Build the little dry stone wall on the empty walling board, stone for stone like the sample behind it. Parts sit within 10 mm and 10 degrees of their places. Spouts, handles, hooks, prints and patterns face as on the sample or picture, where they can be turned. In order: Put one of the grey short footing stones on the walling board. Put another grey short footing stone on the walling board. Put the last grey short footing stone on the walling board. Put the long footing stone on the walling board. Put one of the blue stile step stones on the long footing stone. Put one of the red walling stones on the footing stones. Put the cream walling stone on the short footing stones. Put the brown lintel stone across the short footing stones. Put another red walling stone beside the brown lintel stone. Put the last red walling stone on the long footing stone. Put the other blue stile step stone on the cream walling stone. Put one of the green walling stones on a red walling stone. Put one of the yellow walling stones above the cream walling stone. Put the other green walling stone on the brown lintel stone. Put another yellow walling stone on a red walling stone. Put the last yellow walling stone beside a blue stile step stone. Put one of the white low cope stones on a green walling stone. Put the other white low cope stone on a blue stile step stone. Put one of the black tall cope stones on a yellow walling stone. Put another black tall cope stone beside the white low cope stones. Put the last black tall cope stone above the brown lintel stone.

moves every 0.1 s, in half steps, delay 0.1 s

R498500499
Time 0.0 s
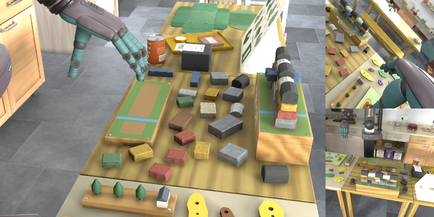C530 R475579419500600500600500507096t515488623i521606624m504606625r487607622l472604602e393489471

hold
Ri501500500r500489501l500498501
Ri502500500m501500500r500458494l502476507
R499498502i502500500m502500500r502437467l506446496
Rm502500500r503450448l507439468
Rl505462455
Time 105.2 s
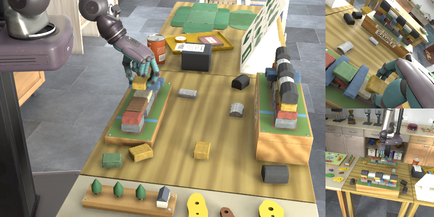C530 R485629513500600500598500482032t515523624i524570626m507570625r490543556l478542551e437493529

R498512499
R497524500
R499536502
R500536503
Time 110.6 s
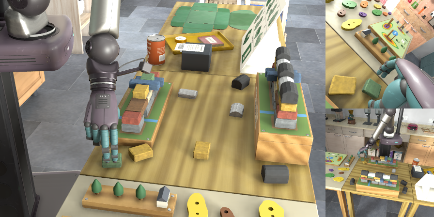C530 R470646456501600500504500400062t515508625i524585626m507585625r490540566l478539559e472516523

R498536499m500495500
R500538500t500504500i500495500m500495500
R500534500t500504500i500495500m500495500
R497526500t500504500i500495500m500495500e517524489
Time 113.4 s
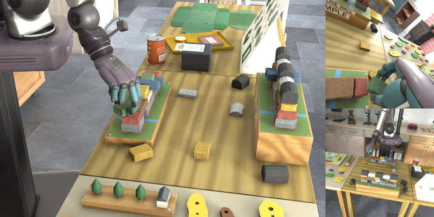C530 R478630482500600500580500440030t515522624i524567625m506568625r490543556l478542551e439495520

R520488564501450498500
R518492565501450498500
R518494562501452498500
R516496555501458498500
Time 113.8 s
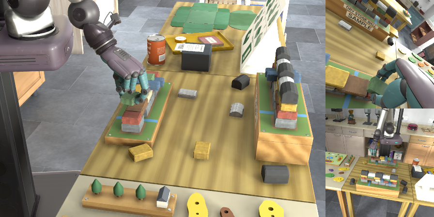C530 R481629492500600500593500464030t515522624i524567625m506568625r490543556l478542551e435494519

R514498546500466500500
R510500537500476500500
R508502528500484500500
R504502517
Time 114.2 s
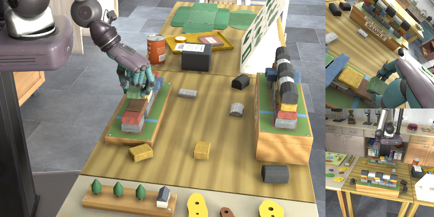C530 R483629499500600500598500480030t515522624i524567625m506568625r490543556l478542551e434494519

hold
hold
hold
R499512502
R497524503
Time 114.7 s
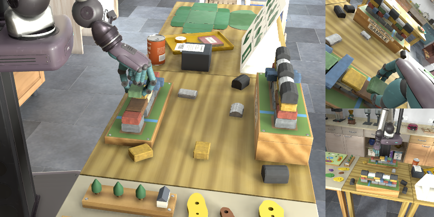C530 R483629500500600500598500481030t515522624i524567625m506568625r490543556l478542551e435494519

R496536505
R499538504
R499534504
R497526503
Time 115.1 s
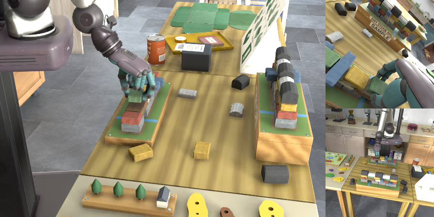C530 R483634500500600500598500481030t515522624i524567625m506568625r490543556l478542551e443498516

R499514502
hold
hold
hold
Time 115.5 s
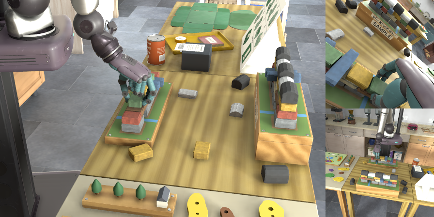C530 R483637501500600500598500481031t515522624i524567625m506568625r490543556l478542551e445499515

Rt501517496i499491498m500493498
Rt500501500i500500501m500499500
R499498502t500498500i500502500m500502500
R497496500t500496500i500504500m500504500
R497486500t500491499i500511499m500511499r500499502l500499501
R503472497t500485500i500518500m500517500r500496503l501497503
R517460486501500498500t500490500i500514500m500513500r500499505l501498506
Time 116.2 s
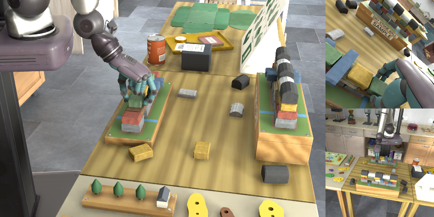C530 R483636501500600500598500481046t515514624i524576626m506576625r490542557l478542551e443498516

R534454469501502498500i500507500r500499504l500500504
R559462448r500501505l500500503
R579478431t500501500l500500502
R594496420500502500500r500500503
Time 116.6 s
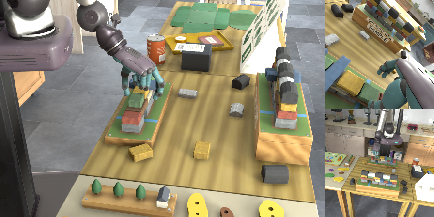C530 R489629496501600501598499481064t515507624i524586626m506586625r490541563l478540556e437496515

R598512415r500500502l500500502
R599526416500502500500e554548433
R598536418r500499501e556556430
R595546421500502500500r500499501e558564428
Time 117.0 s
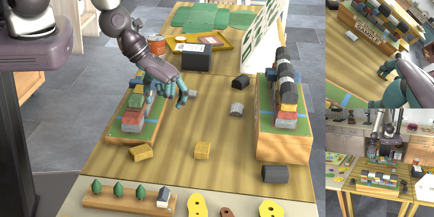C530 R505632483500600501598500480063t515508624i524586626m506586625r490541565l478540559e445503504

R589552423l501499501e553570425
R577556434e548570433
R562554445498502499500e544566445
R546544461
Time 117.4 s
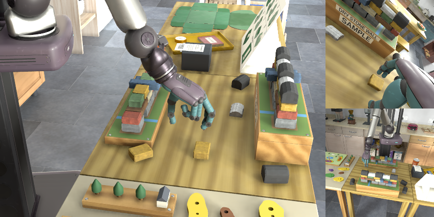C530 R519640471500600501598501479063t515508624i524586626m506586625r490540566l479539560e453514492

R530532473
R517518486
hold
hold
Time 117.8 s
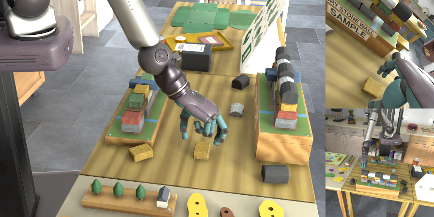C530 R525646467500600501598500479063t515508624i524586626m506586625r490540566l479539560e456519489

hold
hold
R499512502t500505500i500496500m500495500
R499524502
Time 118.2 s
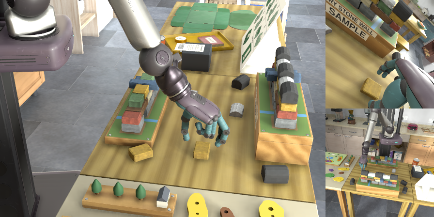C530 R525646466500600500598500479061t515509624i524585626m506585625r490540566l479539560e456519489

R499536502t500505500i500496500m500495500
R499538502t500504500i500495500m500495500
R497532500t500504500i500495500m500495500
R499524502t500504500i500495500m500495500
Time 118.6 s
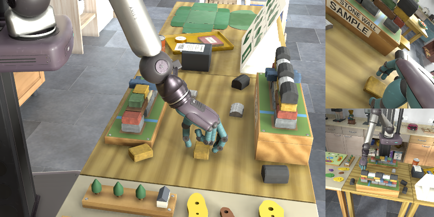C530 R525652467500600501598500479049t515515624i524579626m506578625r490540566l479539560e461523490

Rt500504500i500495500m500495500
R499506502t500504500i500494500m500495500
Rt500504500i500494500m500495500
Rt500504500i500494500m500495500
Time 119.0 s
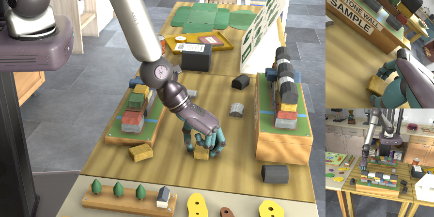C530 R525654467500600500598500479038t515519624i524572626m506572625r490540566l479539560e463524491

Rt500504500i500494500m500501500
Rt500501500i500498500m501500500
R497492500t501513497i499494498m500494498r500500499l500500499
R496480502t502525493i498488496m500488496r500500497l501500497
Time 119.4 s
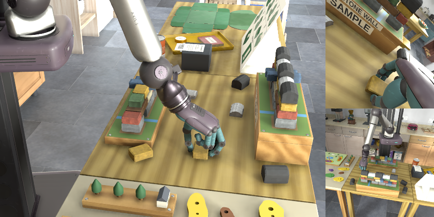C530 R525654467500600500598500479035t515521624i524570626m506571625r490540566l479539559e463524491

R484464507t503531490i498484495m499485495
R462448517r500500497l501500497
R436438532t503530490i498483495m499485494r500500497l501500497
R413430544500498500500r500500497
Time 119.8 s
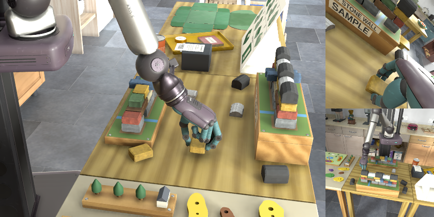C530 R520647469500600500598500478032t515522624i524570625m506570625r490540562l479539556e458517493

R396430551r500500497l500500498
R385432555500498500500
R379436557500498500500m500485495r500501497l500501498
R377442559
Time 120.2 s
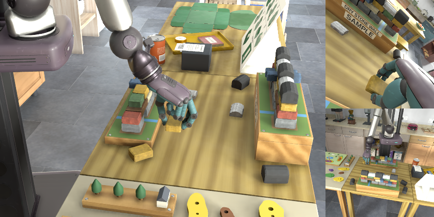C530 R503636477501600500598499480032t515522624i524569625m506570625r491540559l479539553e447505502

R381450557500498500500
R394464552r499501499l500501499
R411476543
R435488531502498501500
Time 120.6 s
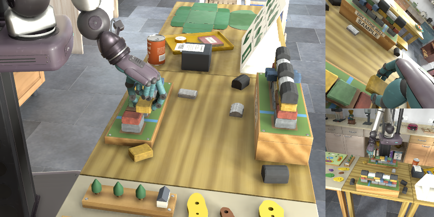C530 R486630485501600500598499480032t515523624i524569625m506570625r490541557l479541552e435496510

R458496522r500501499l500501499
hold
R490500505
Rr500502499
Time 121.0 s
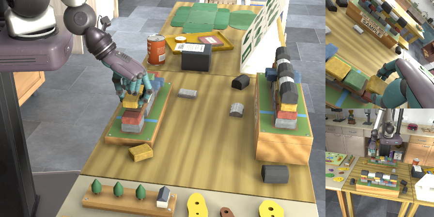C530 R481629488501600500598500481032t515523624i524569625m506570625r490542556l478542551e432495512

hold
hold
R500510500
R500524500
R500534500
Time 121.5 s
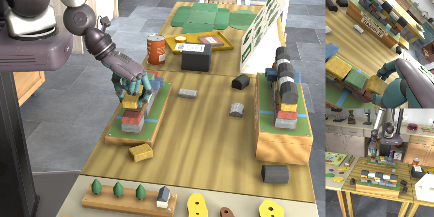C530 R481630488500600500598500481032t515523624i524569625m506570625r490543556l478542551e434496511

R500538500
R500532503
R499526504
hold
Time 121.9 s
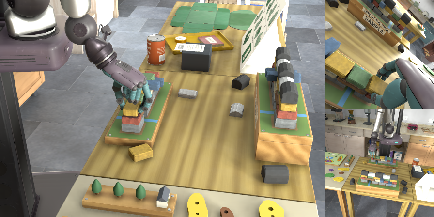C530 R481636488500600500598500481032t515523624i524569625m506570625r490543556l478542551e440500507

hold
R497502500499498502500
hold
hold
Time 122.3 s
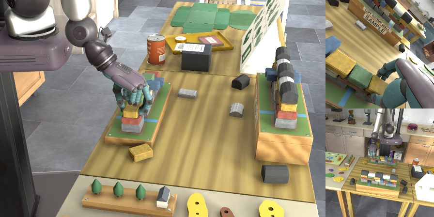C530 R481637488500600500598500482032t515523624i524570625m506570625r490543556l478542551e441500506

R499502502500500500500
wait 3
Rt501516496i499491498m500492497
R497500500t501500500i500499500m500499500
Rt500498500i500502500m500502500
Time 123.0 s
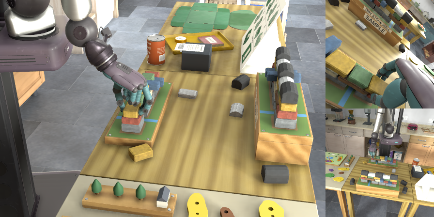C530 R481637488500600500598500482034t515521624i524570625m506570625r490543556l478542551e441500507

R497496500t500497500i500504500m500504500
R499484502t500493500i500509500m500509500r500499502l500499501
R500472497500502500500m500508500r500496504l501497503
R500462487500510500500t500496500m500504500r500499505l501498505
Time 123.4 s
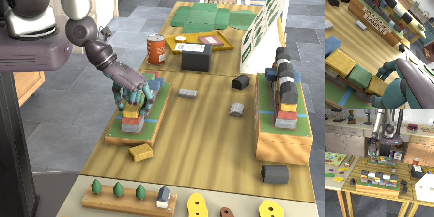C530 R481635488500600500598500481048t515515624i524578626m506578625r490542558l478540552e439499508

R503458474500522500500i500501500r500499503
R505462460500534500500t500501500r500501505l500500502
R507468448500542500500l500500502
R508480441500546500500
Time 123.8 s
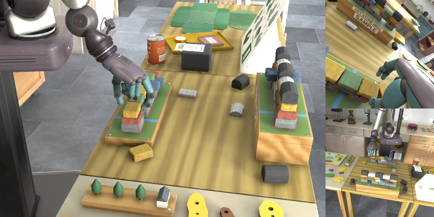C530 R481629483500600500594500467049t515514624i524579625m506579625r490541563l479539556e434495512

R509492437500548500500r500500502l500500502
R509508437500548500500l500500502
R508522441500548500500r500499501
R508534447500548500500r500499501l501500502
